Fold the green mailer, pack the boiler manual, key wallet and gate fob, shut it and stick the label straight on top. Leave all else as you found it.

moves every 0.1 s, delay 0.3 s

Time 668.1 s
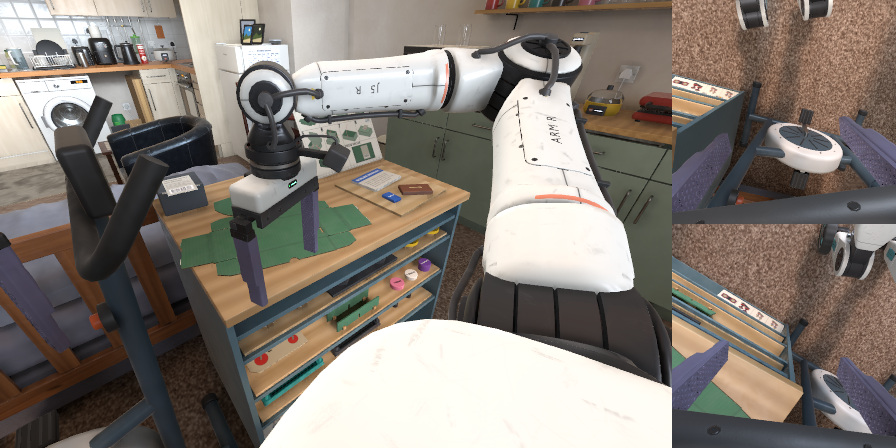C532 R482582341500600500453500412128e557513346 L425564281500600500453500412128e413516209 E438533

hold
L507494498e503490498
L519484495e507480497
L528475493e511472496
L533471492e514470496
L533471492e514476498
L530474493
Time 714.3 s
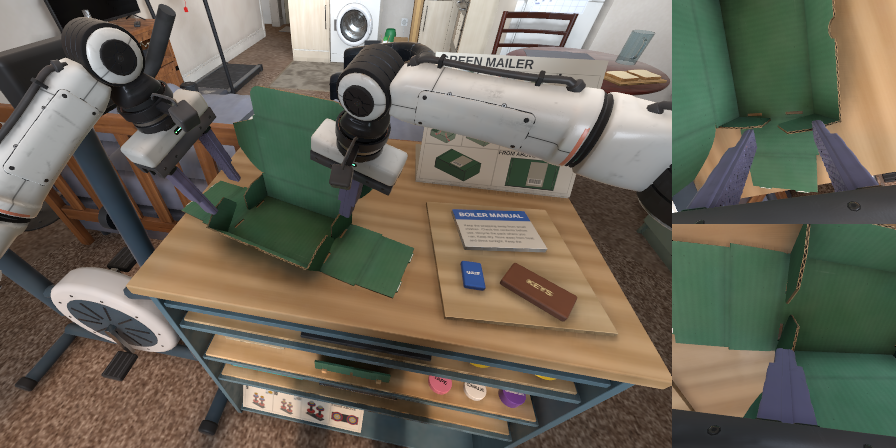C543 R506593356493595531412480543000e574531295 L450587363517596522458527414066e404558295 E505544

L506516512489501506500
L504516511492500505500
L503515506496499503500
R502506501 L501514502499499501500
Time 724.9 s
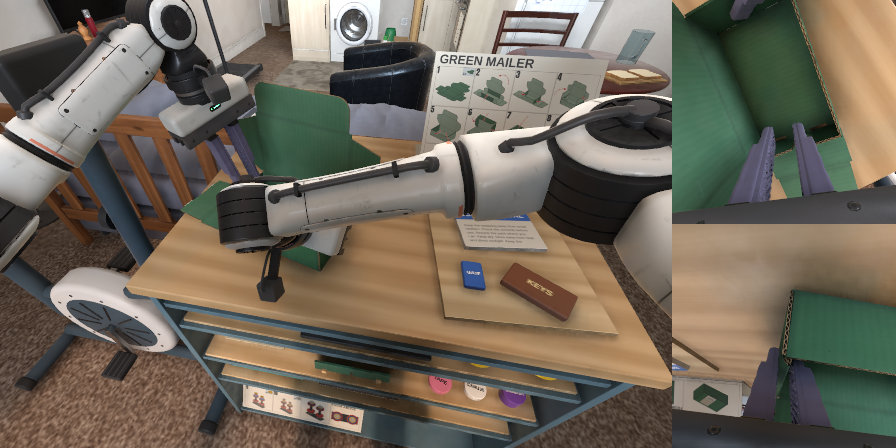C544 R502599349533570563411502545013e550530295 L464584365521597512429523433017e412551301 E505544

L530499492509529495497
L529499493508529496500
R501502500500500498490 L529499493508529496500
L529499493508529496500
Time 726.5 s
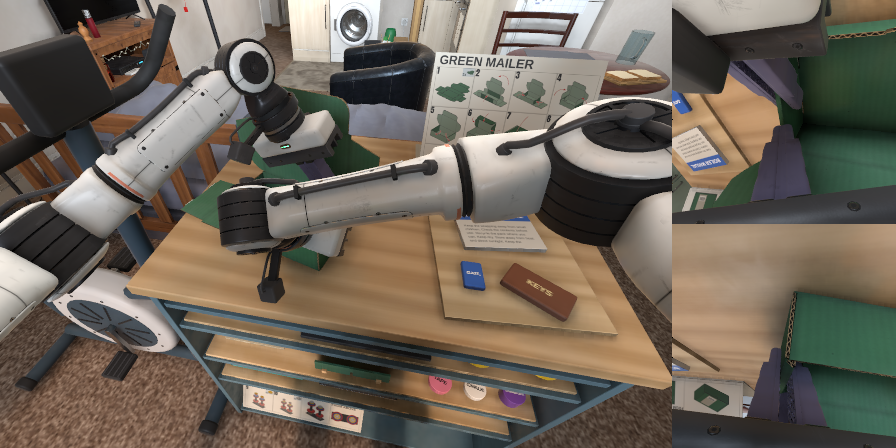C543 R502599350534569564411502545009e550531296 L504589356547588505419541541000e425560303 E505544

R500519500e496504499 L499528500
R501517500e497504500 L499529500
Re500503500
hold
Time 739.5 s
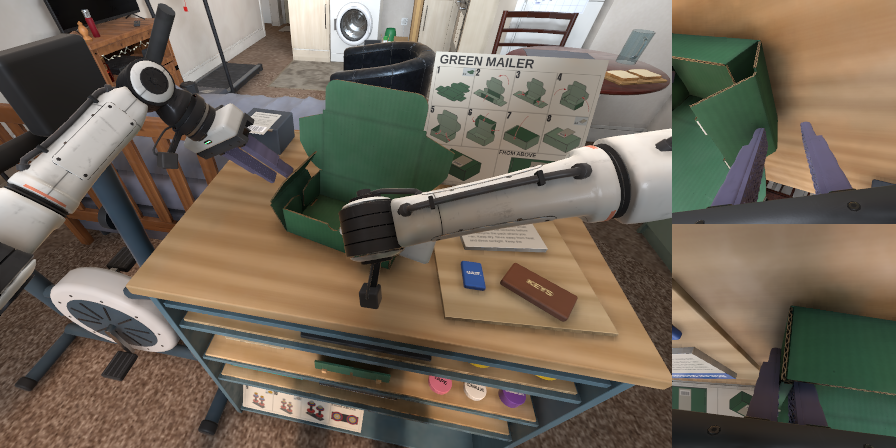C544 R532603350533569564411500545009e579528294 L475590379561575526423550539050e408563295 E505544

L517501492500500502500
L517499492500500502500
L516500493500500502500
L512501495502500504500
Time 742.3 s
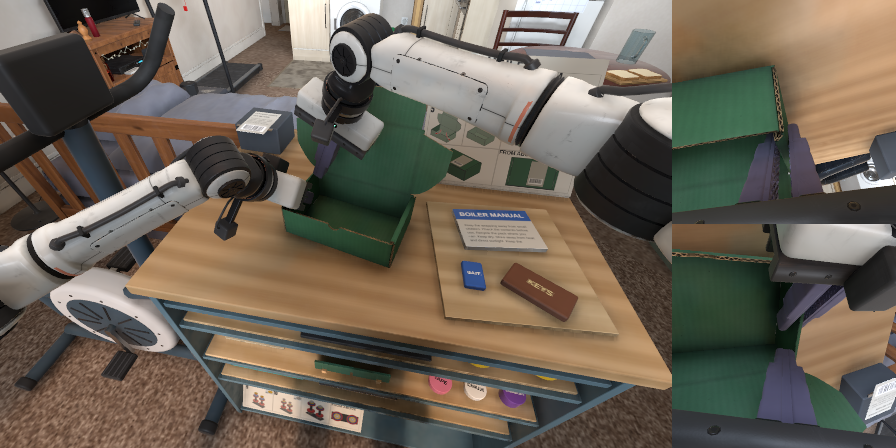C544 R491586377476589538418460542000e556532296 L486599373530569565410497544011e404569290 E505544

R500511501 L500509500
R500515501 L500513500
R500518501 L500516500
R500522501 L501520500
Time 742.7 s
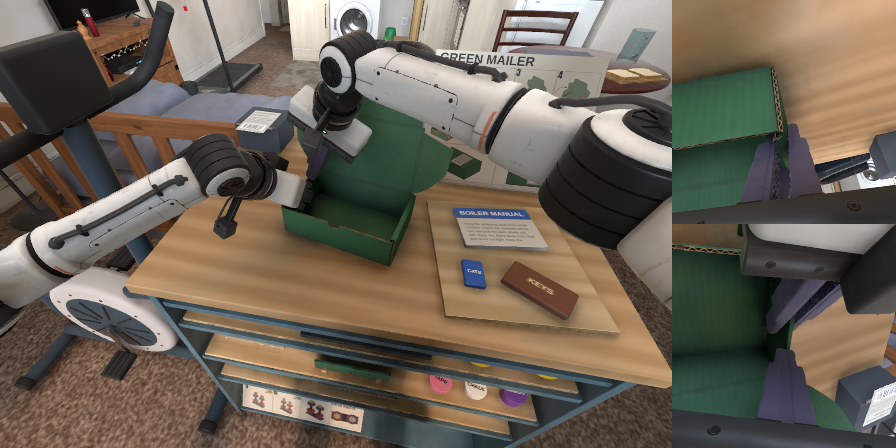C543 R489588379475589539418459541000e555533296 L485598374531569566410497544010e403569290 E505544

R499524501 L501521500
R499523501 L501520500
hold
hold
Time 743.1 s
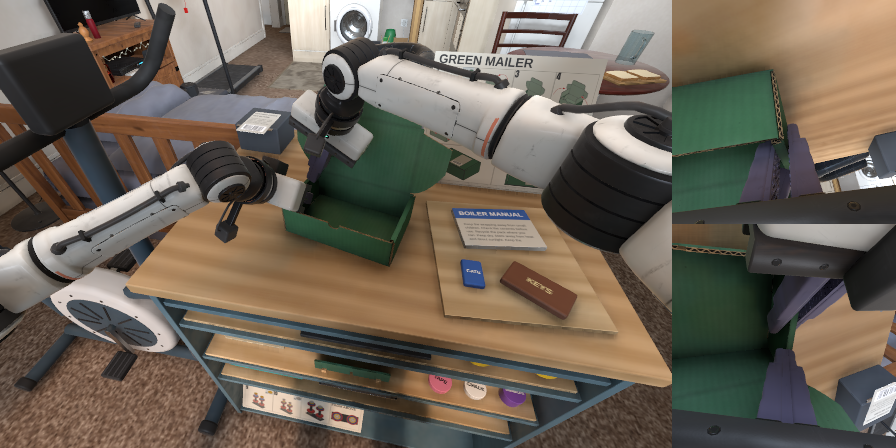C543 R489590380475588540419458541000e556534297 L485599375531568567410497544010e403570290 E505544

hold
hold
hold
hold
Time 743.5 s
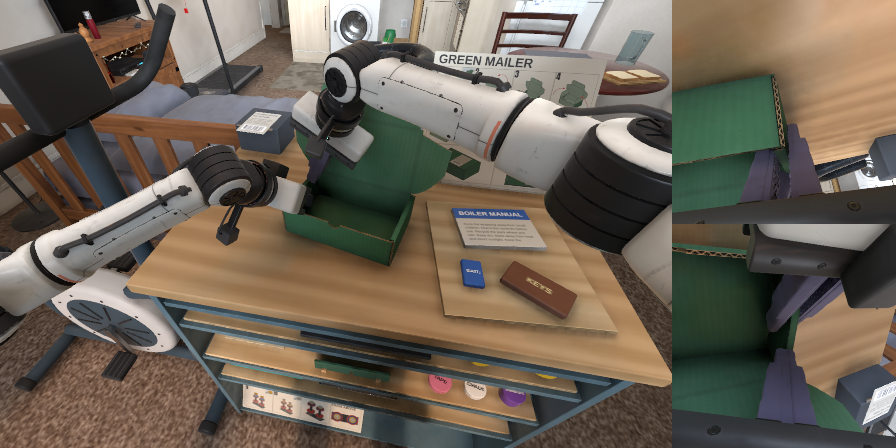C543 R489590380474588541419457540000e557534297 L485600375531568567410497544010e403571290 E505544

R500505499 L501510500497501500500
R502489495498498497511 L501505500497501499500e498496499
R512479485500490496500 L500504500498500499500
R524476477502482495524 L500503500
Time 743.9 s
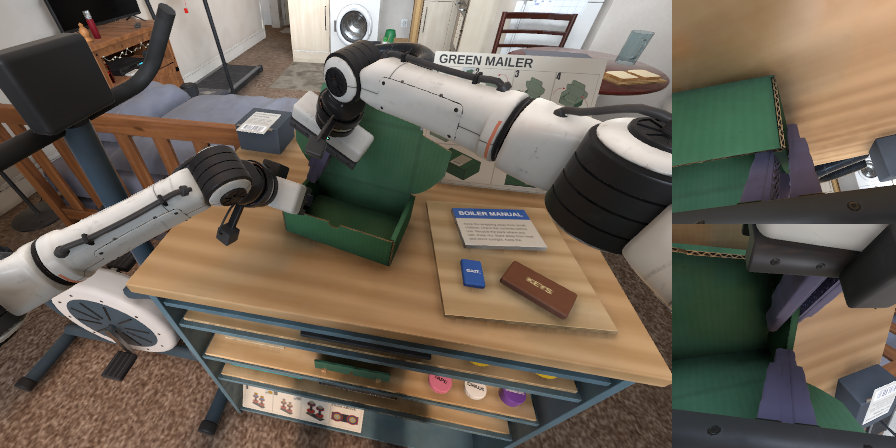C543 R489590380474588541419457540000e557534297 L485600375531568567410497544010e403570290 E505544

R531487474501478495500
R531496474501476494521
R532500473502475494500
R532501472501475494513
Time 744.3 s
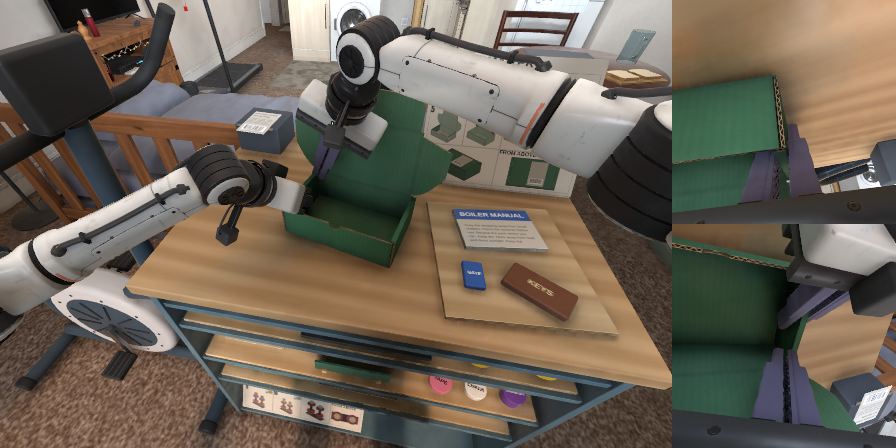C544 R496582371472589537410462524024e572530295 L485601374532569565410500544009e403570289 E505544

R533501473501475494500e535499488
R532500473501475494512
R533500473501475493500
R533500473501475493513
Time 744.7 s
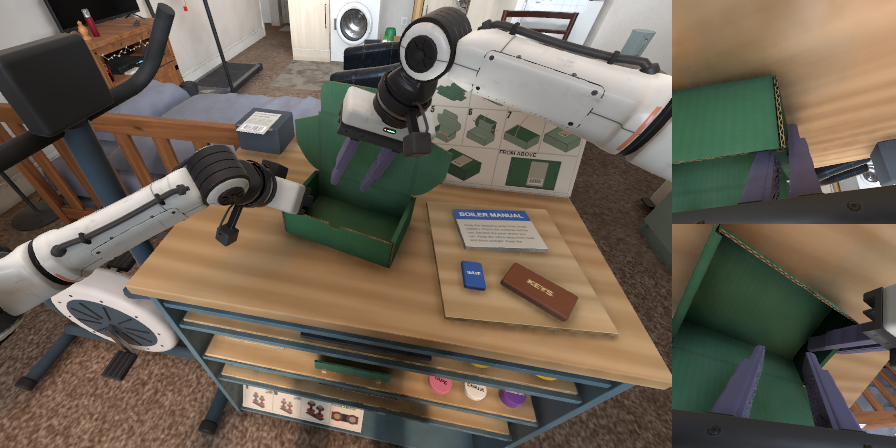C544 R510582360468590528405470488048e589531290 L485601374532569565410500544009e403570289 E505544

R537501475501475494500
R542501477502475494512
R545501478502475494500
R547502480501475494512e524500481
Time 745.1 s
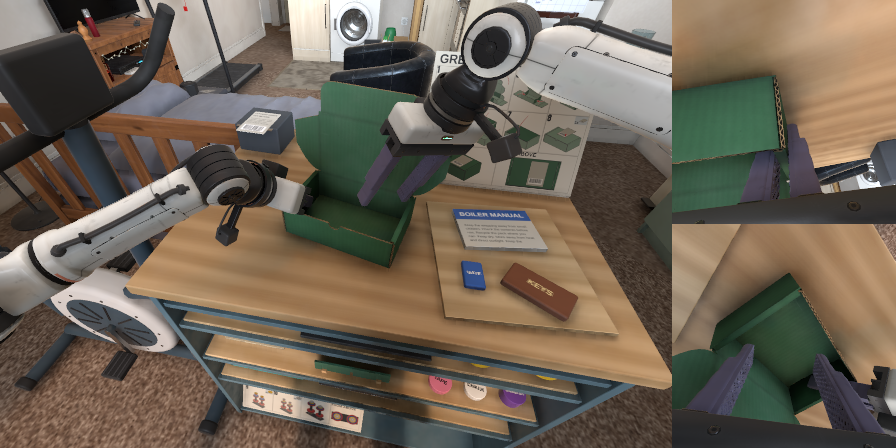C544 R523581349468593520412479457073e599531286 L485601374532569565410500544009e403570289 E505544

R549503485501475493500e521497481
R550504492501476493510
R550506504501479494500
R549509515501481495509
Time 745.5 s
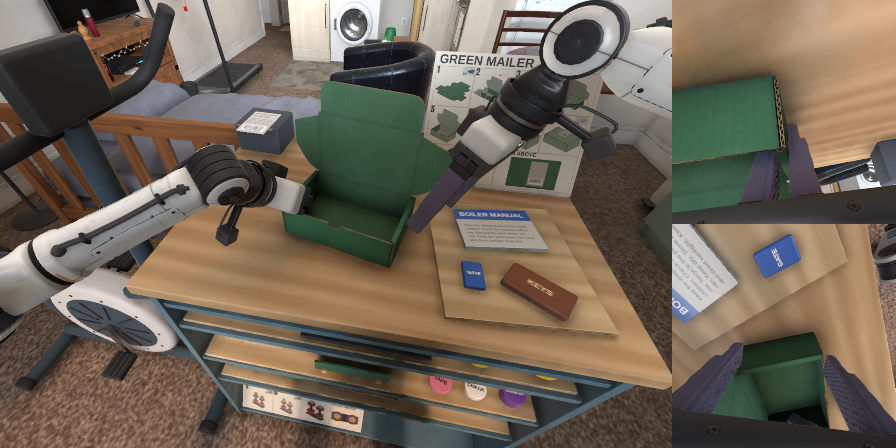C544 R545581339471595511437489423097e614532275 L485601374532569565410500544009e403570289 E505544

R548512520501482495500
R546511522502482495508
R545510523502483496500e491498509
R542510522502484496504
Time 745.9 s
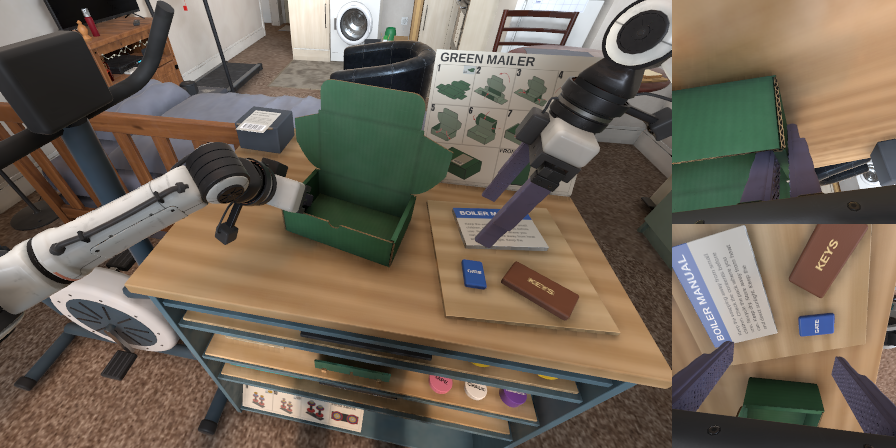C544 R564583341475597505461494408116e616533273 L485600374532569565410500544009e403570289 E505544

R534509517502487496500
R524507513502491496500
R512503508
hold
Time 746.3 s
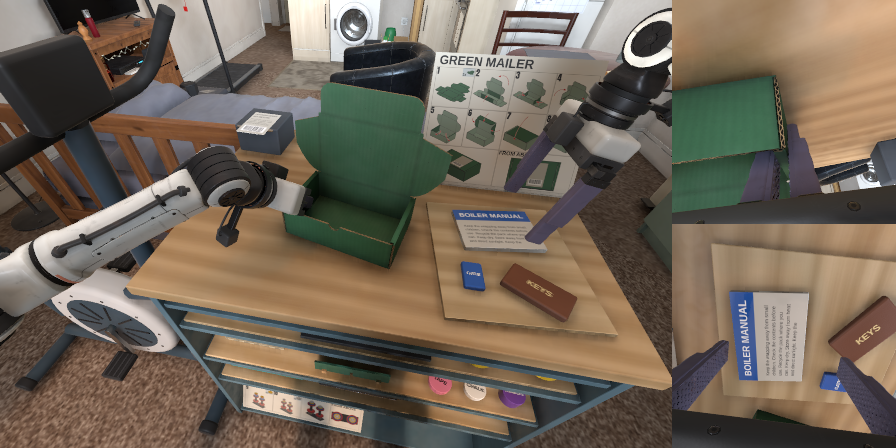C544 R584589350479598501486498401128e612534276 L485602374532569565410500544009e403570289 E505544

hold
hold
R500501501500500500500
hold
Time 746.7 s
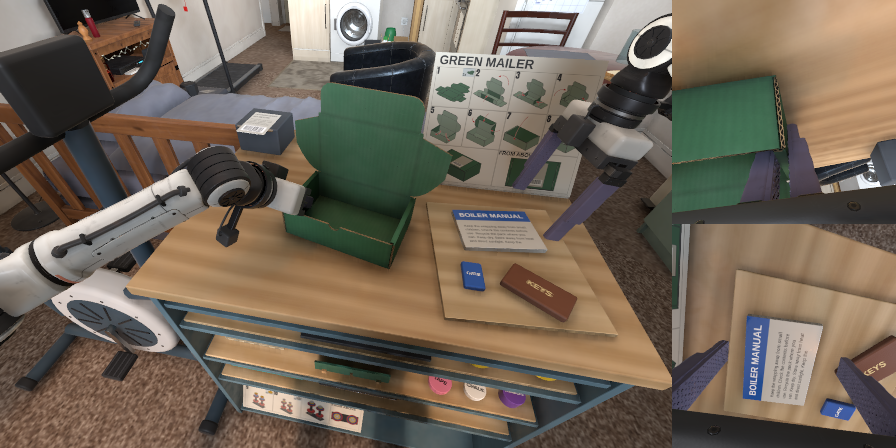C544 R591590353482598501495500400128e610534279 L485602374532569565410500544009e403570289 E505544

R499505501
R498512502 L501503499499499500500
R498519503 L501503498
R499525503
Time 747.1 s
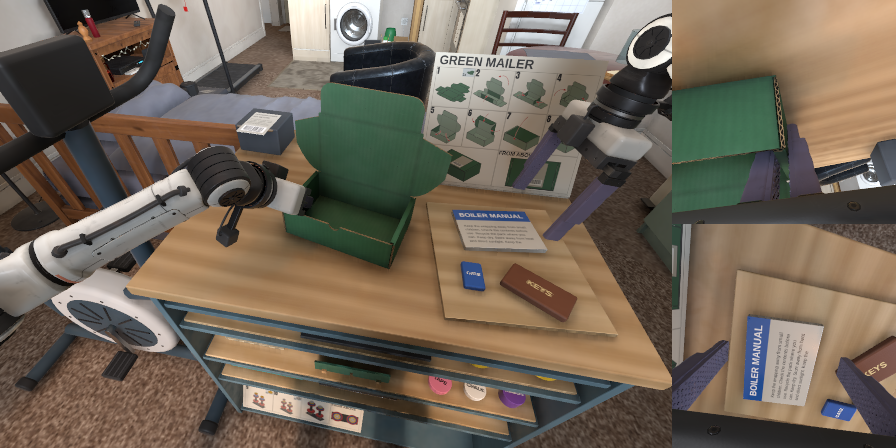C544 R591591353483598501494500400128e610534279 L485602374532569565410500544009e403570289 E505544

R500526503
R500521501
R500512500
R501505500
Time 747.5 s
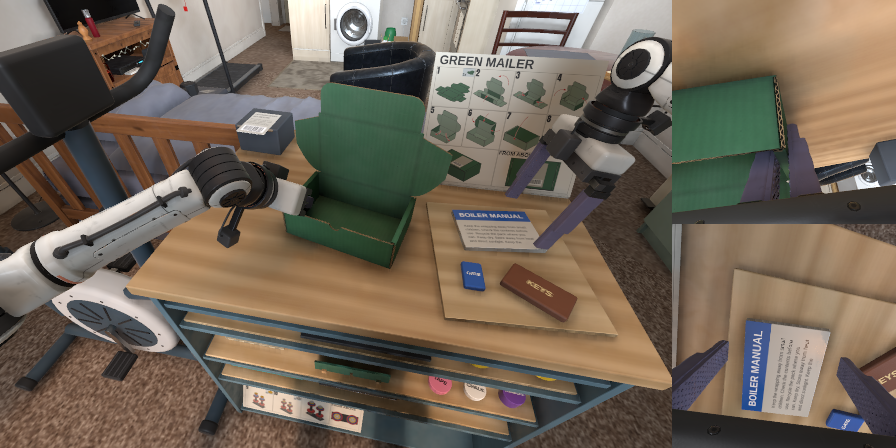C544 R590600354482598500495499400128e609539279 L486602373531569566410500543009e403570289 E505544

hold
hold
R499500500500499500460
R500500500500499500460
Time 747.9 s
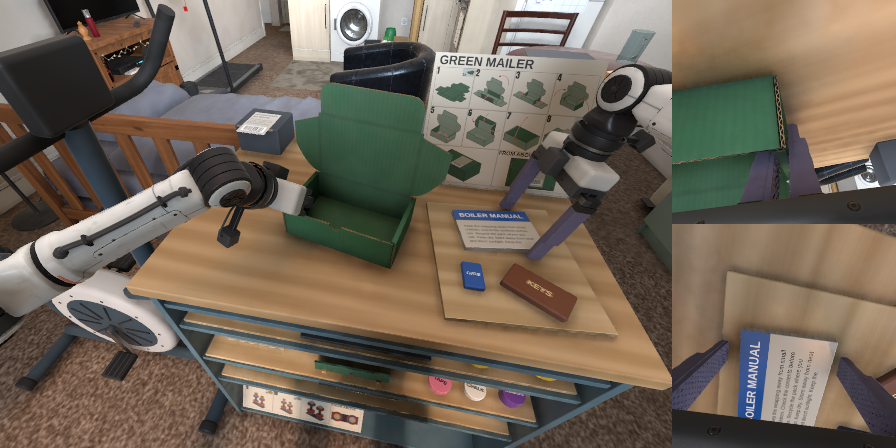C544 R590604354483598501495500400128e609540279 L486602373531569566410500543009e403570289 E505544

R500500500500500500460
hold
R500500501500500500478
hold
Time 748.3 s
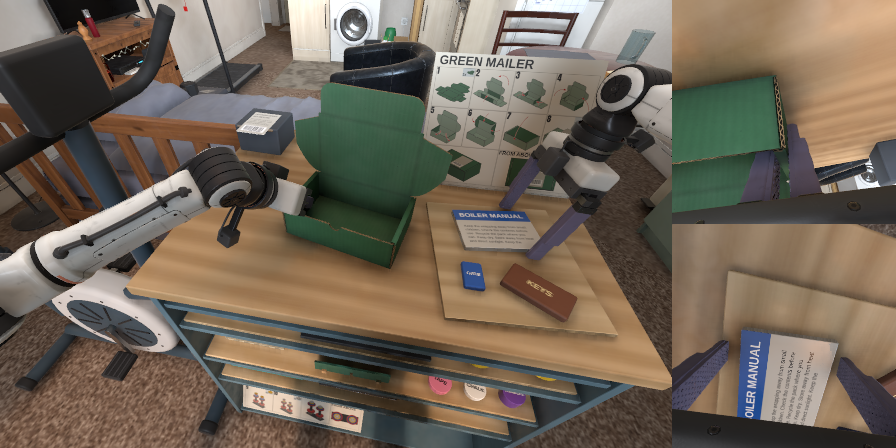C544 R590604354483598500495500400107e609540279 L486602373531569566410500543009e403570289 E505544

R500494500
R500483500
R500473500e501485501
R500469500
